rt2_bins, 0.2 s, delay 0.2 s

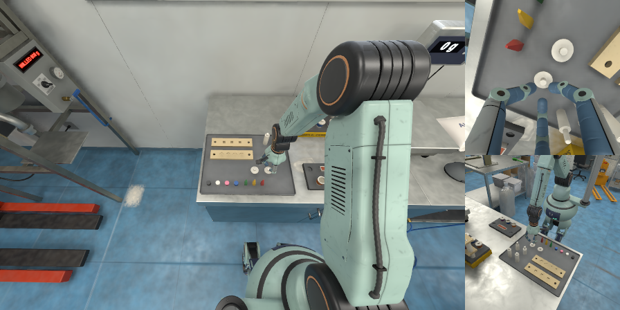R 422 38 62, -1 -1 -100, 100 2 -1, 24, tips 0 -20 146, 17 10 147, -17 10 146. Base. Camera 40 213 781, 52 2 -86, 3 -100 0

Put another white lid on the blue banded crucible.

0 128 128 128 128 128 128 213 128 128 128 128 128 128 128 128 128 128 128 128
